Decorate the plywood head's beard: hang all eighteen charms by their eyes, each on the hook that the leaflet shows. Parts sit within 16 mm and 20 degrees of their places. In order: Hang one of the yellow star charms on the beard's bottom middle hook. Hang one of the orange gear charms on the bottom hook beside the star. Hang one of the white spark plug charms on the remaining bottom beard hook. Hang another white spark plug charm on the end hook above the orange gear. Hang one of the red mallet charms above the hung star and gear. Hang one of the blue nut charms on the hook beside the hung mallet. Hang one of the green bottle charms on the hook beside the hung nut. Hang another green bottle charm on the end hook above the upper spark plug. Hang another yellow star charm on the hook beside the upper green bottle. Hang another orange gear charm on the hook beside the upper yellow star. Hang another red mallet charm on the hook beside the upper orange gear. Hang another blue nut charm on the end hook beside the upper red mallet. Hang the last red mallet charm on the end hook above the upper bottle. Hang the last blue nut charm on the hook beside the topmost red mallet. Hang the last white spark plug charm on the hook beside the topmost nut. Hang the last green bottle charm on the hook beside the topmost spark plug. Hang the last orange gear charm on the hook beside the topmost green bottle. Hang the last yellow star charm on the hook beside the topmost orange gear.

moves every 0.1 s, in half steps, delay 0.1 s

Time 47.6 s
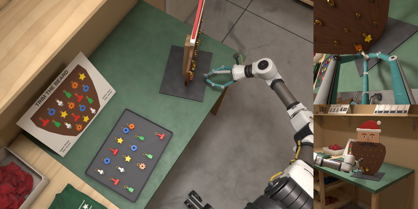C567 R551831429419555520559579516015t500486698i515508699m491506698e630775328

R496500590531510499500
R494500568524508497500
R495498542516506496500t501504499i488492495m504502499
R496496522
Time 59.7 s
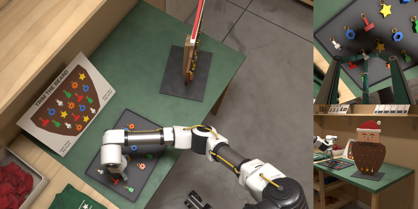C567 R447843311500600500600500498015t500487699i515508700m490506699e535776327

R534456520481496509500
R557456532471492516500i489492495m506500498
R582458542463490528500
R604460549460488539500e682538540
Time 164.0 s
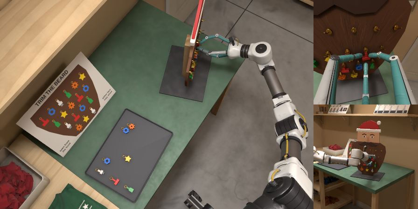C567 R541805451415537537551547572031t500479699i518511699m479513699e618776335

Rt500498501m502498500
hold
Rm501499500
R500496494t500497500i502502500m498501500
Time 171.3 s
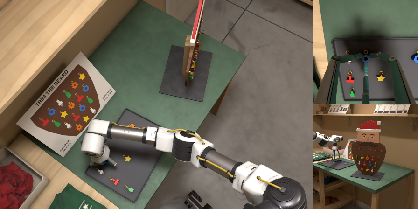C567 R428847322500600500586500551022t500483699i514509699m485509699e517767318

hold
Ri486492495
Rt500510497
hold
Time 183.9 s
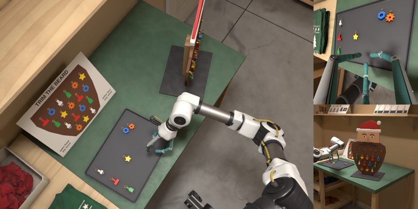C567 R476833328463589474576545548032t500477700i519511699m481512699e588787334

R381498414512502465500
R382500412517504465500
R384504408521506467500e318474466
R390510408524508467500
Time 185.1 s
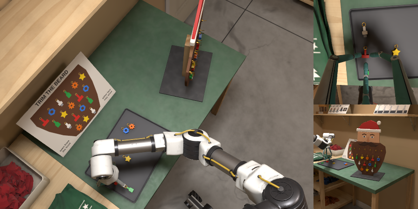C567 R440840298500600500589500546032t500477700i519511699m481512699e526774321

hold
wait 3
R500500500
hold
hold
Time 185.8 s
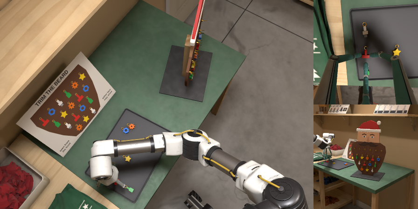C567 R440840298500600500589500546032t500477700i519511699m481512699e526774321

R499500499
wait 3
R499502496501502501500
R499510496
R500520494500504500500
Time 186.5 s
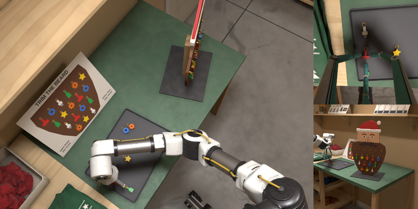C567 R439841298500600500589500546032t500477700i519511699m481512699e526774321

R502526496
R502528496
R500526497t500504500i498498500m502499500
R500520497t500506500i496497500m504497500
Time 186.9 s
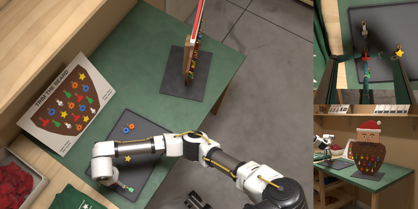C567 R439845298500600500590500545032t500478700i519511699m481512699e526776320

R500512497t500506500
R500506497t500506500i496498500m504497500
Rt500506500i496498500m504498500
Rt500506500i496498500m504498500
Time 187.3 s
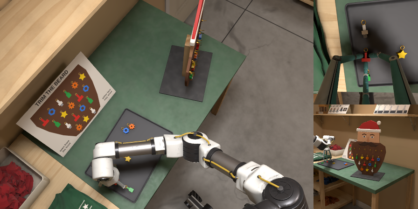C567 R439847298500600500590500545018t500487700i514508700m486508699e527776320

Rt500501500i496498500m499500500
Ri495497500m499500500
Ri495497500
Ri495497500
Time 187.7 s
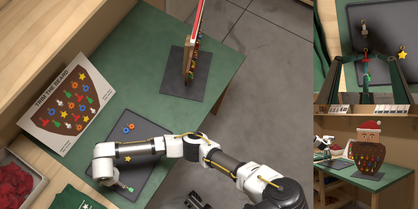C567 R439847298500600500590500545015t500488700i510506700m484509700e527776320

Ri494497500
Ri494497499
Rt500505498i494497497m506497498
Rt500510497i490495495m512494496
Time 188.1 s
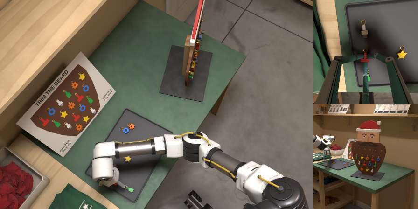C567 R439847298500600500590500545014t500487700i507504700m483509700e527776320

Rt500513495i486493493m516491494
hold
Rt500507498i491494496m511493496
R500496497m511494496
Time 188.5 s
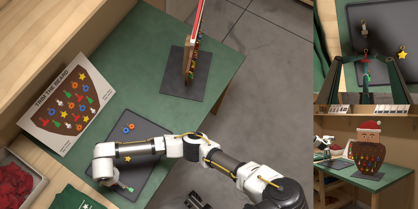C567 R439847298500600500590500545011t500490699i507504699m485509699e527776320

R500490497
R500482497
R499472499
R506464503499500501500
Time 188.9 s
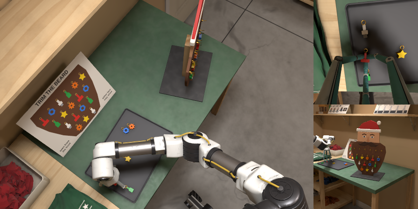C567 R439846298500600500590500545011t500489699i507504699m485509699e526776320

R515460511491498502500
R534458526483496508500
R556454544471492513500e588518555
R579454560464488522500e631530564
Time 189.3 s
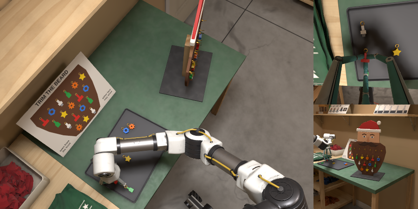C567 R444838302496600491588508546011t500489699i507504699m485509699e534776327

R600454571459486532500t500509496i489493495m513492495e668538563
R615454576460486542500t500510496i487493495m514492495e697536553
R624456574465488548500t500511496i487492494m515491494e711532535
R627456571474492551500e714522516
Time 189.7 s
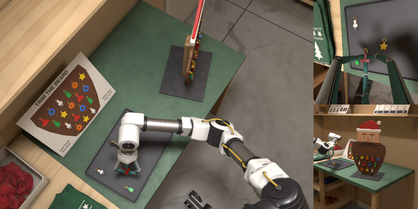C567 R458831312479593470581534548011t500489699i507504699m485509699e566782337

R626456567481496550500e711512500
R623456567489500548500m515491495e703498486
R620456567495502545500
R617456569499504541500
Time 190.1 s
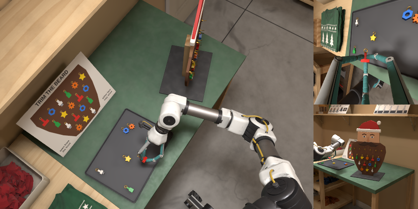C567 R481822325452578459564563544011t500489699i507504699m485508699e601783335

R613454573504506537500
R608456577506506533500
R607458581510504529500e622456462
R604462584512502525500
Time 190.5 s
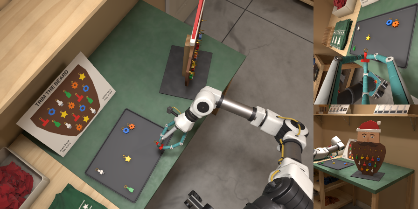C567 R499814339435567463551574545011t500489699i507504699m485508699e627776330

R603464587512502522500
R601466590512500519500
R599466591512500519500t500509497i488493495m514492495
R598462592516500521500t500510497i486492494m515491494
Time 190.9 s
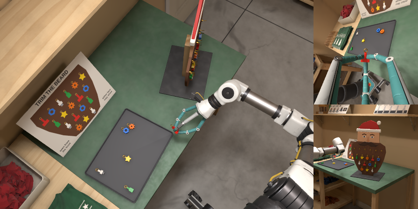C567 R514808353428561468543576549011t500489699i507504699m485508699e640769325

R596460591520502522500t500507498i491495496m511494496
R592456592526504522500
R588452593533506524500t500508498i489494496m512493496
R578448597540510523500t500509497i488493495m513492495
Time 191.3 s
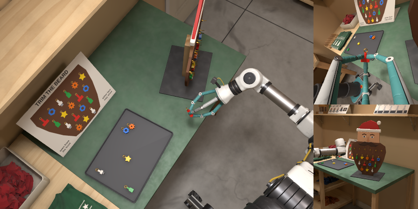C567 R530801371420554476533575558011t500489699i507504699m485509699e647767319

R565448601547516525500t500511496i486492494m515491494
R545450600551518524500
R524456595550518522500t500507498i490495496m511493496
R503464581543516518500m510493496
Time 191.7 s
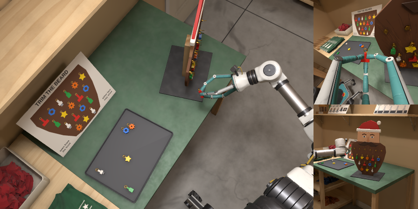C567 R540791392410544500528559576011t500490699i507504699m485509699e647773314

R491472562533514513500m511493496
R487482539524510508500
R491486519514506506500
R494492508
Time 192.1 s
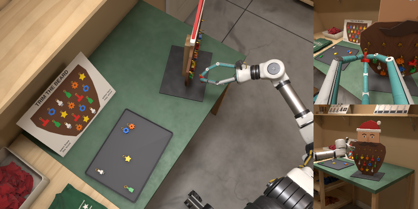C567 R539788401408538511530548582011t500489699i507504699m485508699e643777313

hold
R499496499503500500500
hold
hold
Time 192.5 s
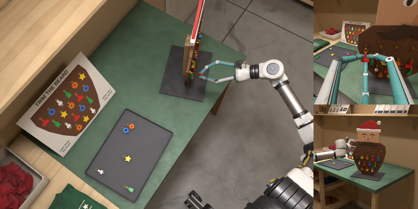C567 R538787403408536513530547583011t500489699i507504699m485508699e643778313

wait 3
R499496496
hold
hold
R494496497
R492498497
R485498498
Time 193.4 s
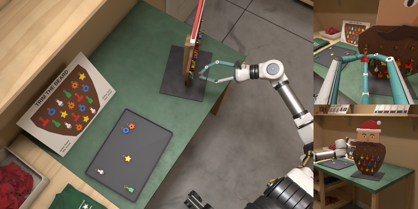C567 R538787402408536513530547583011t500489699i507504699m485508699e642778313

R480500499
R479502500
R477504502
R477504502
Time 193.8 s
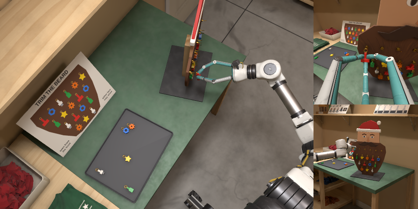C567 R535787403408536513530547583011t500489699i507504699m485508699e641778315

R480504502
R482504501
R484504501
R487502498
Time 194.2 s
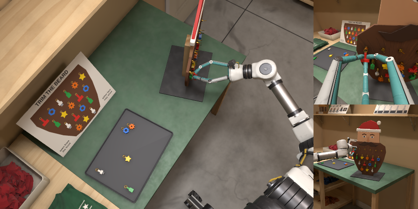C567 R531789404408536513530547583011t500489699i507504699m485508699e639779316

R490500498t500505498i493496497m509496497
Rt500502499i498499499m503498499
R497498497t500499500i501500500m499500500
Rt500499500i501501500m499500500
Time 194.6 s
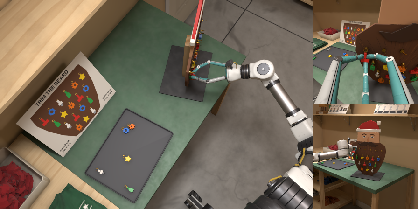C567 R530789404408536513530547583013t500489699i508504699m484509699e638779317

Rt500498500i501501500m498501500
Rt500498500i502501500m498501500
Rt500493500i506504500m496503500
Rt500491500i510506500m494503500
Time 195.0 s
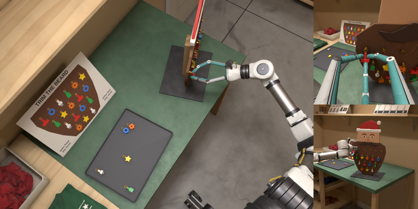C567 R530790404408536513530547583018t500486699i510505700m482510700e638779317

Rm497502500
Rm500500499
Rm503499500
hold
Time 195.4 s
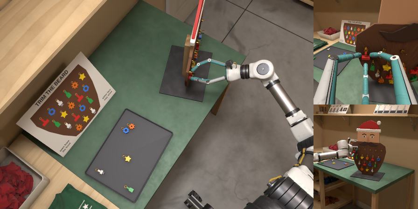C567 R530790404408536513530547583033t500477699i519511700m479512699e638779317

hold
R504496496
R512492495
R522488494
R530484492
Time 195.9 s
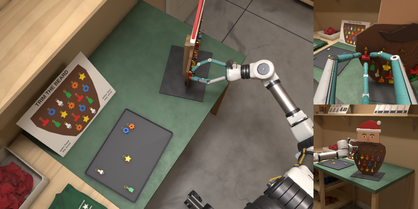C567 R532789404408536513530547583032t500477699i519511700m481512700e639779316

R539486483497498500500
R542492475494496497500
R539506457488494490500
R531520436482490484500
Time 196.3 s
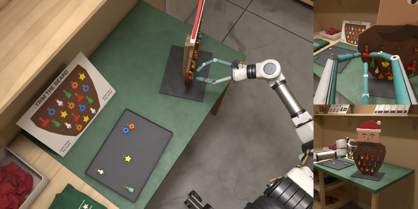C567 R538788400408538510529549582032t500477699i519511700m481512700e644777313

R515538416477488475500
R495552402475488469500
R468560397479488465500
R443562398485490465500
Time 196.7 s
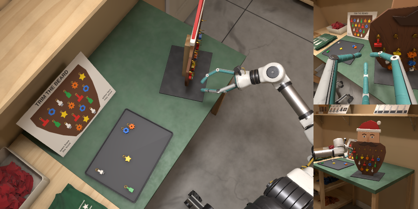C567 R540796387414551499532554578032t500477699i519511700m481512700e650770312

R422558403493492469500e499474528
R408552408501492475500
R399546413505492479500
R395542417506494486500
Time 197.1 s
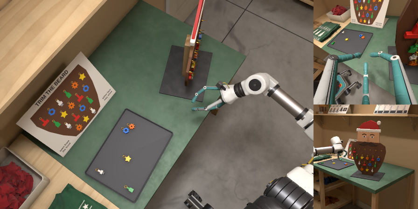C567 R525808368426567493538550578032t500477699i519511700m481512700e649766318

R390542421505494487500
R390544424501496489500e433544534
R387546430496498487500e412560531
R383548436492500485500e394570529
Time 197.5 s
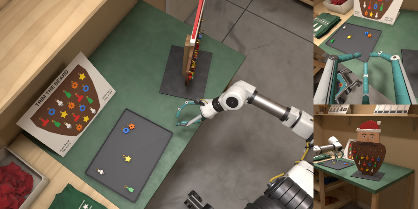C567 R509816357431572493539546580032t500477699i519511700m481512700e637772325

R376548447491502481500e372568535
R372546463490504477500e351562538
R368544482489508470500
R366540498488512463500
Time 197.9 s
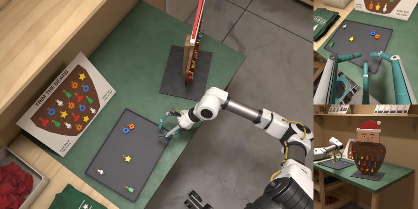C567 R486826349441580489547545576032t500477699i519511700m481512700e612783331

R372534514489518456500
R383526526491520454500
R398520531494522454500
R409518528498520456500
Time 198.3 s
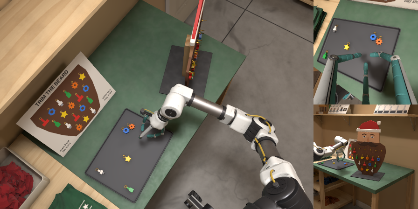C567 R466833352463592488566535566032t500477699i519511700m481512700e578782338

R420518525502520458500
R427518523506518459500
R437516520509516462500
R447514513511514468500
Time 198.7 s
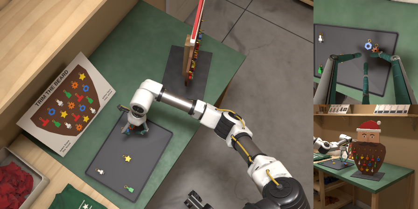C567 R454837357486599492579516559032t500477699i519511700m481512700e551773339

R460512509513510475500
R471508504512506481500
R483504502510504488500
R492502500
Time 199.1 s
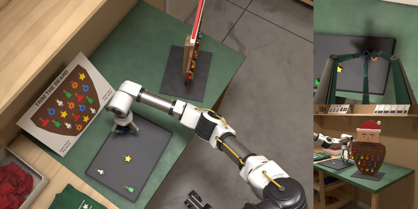C567 R450840359498600498583503556032t500477699i519511700m481512700e537767336

R497500500503502497500
hold
hold
hold
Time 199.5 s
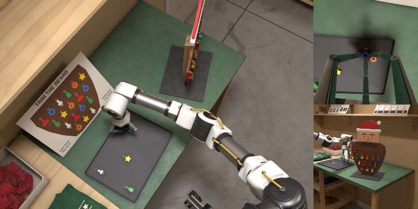C567 R449840360500600500584500555032t500477699i519511700m481512700e536766336

R500504497
R500510497
R499520496501502499500e492510488
R499526496
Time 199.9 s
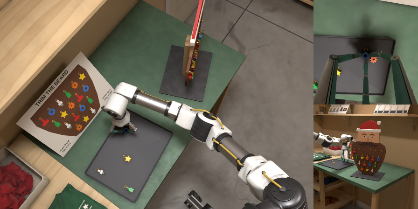C567 R449842360500600500584500555032t500477699i519511700m481512700e536767335

R499526496
R499524499t500502500i497499500m503498500
R500518497t500504500i495497500m504497500
R500512497t500504500m504497500
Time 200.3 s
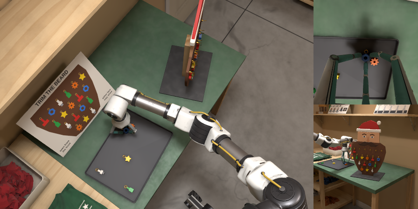C567 R449846360500600500584500554027t500480699i517510700m483510700e535768334

R500506497t500504500i496497500m505497500
Rt500499500i499500500m505497500
Rt500503499i495497498m505497498
Rt500508498i490494496m509494496
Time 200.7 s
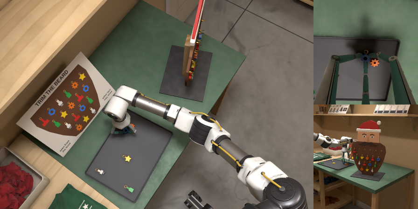C567 R449847360500600500584500554023t500480699i515509700m486508700e535768334

Rt500512496i486492494m512493494
Ri487492495m512493495
hold
Rt500510497i488491495
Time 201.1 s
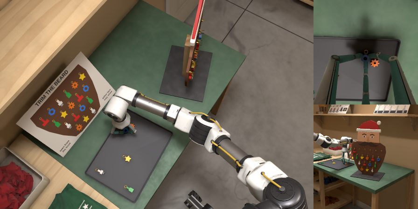C567 R449847360500600500584500554020t500482699i513508699m487508699e535768333

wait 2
R500492497
R500486497
R500474497i488490495m511491495
R502468496
R506462495497498503500
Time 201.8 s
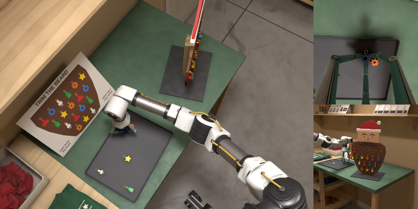C567 R449844360500600500584500554020t500482699i513508699m486508699e535768334

R515460492494498505500
R529460490491494511500
R543462485488492519500
R560468480487488525500
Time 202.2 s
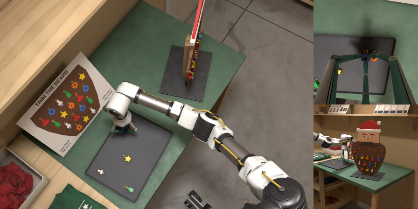C567 R451839358496600497583505556020t500482699i513508699m487508699e543770338

R572472475487484531500e628552513
R581478470490482536500
R587482464492480539500
R594482461495480542500i489490495m510492496
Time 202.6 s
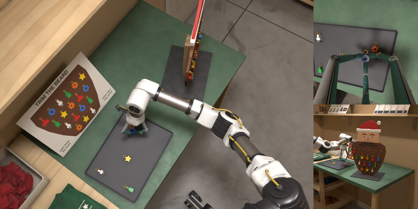C567 R462834354478597489574524562020t500482699i513508699m487508699e568779340

R603480455499480544500
R614476456504478545500e696524463
R624470458505478544500e702506454
R632464472504480540500e693482454
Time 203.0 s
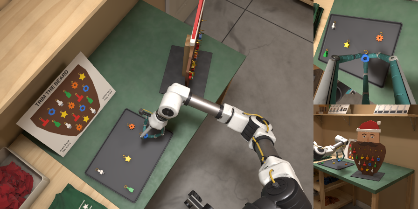C567 R479831347455588485557542571020t500482699i514508699m487508699e601784334

R635460488503482533500e680458458
R631458513500484524500e655442465
R627456536501488518500e630434471
R618456558499492514500e605434475
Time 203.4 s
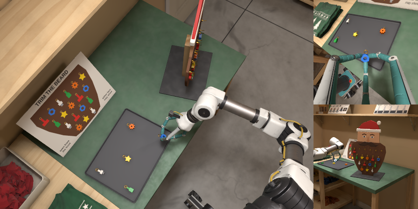C567 R504823347440577481540550577020t500482699i514508699m487508699e630776328

R610454570499494514500e585440477
R604452579499496514500e568450476
R599450585501498516500e555464474
R596450588502500520500
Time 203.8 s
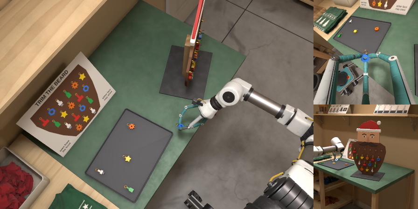C567 R522814361434572479533554578020t500482699i514508699m487508699e643766324

R593448591505502523500
R590450593506504527500m509491497
R585448596510508529500
R570448601515510532500
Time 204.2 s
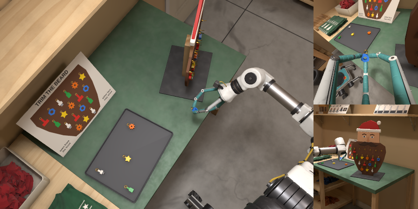C567 R537805378423561482526556579020t500481699i513507699m486507699e647766319

R554446607521512532500
R533444613524514532500
R514442614528516531500i490490496m510492496
R499444606528518528500
